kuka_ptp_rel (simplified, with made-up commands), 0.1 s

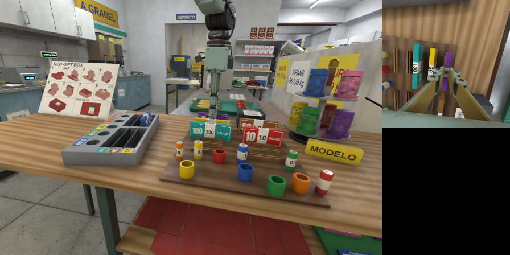R joints 27 53 69 0 58 63, 898 -438 96, 0 0 -100, 100 0 0, 15. Torso joints 149. Camera 189 -479 275, 92 17 -34, 20 -98 4

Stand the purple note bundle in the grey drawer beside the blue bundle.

PTP_REL {A1 -0.23, A2 -1.07, A3 -0.26, A4 0.01, A5 1.30, A6 1.23}
GRIP(0.3)
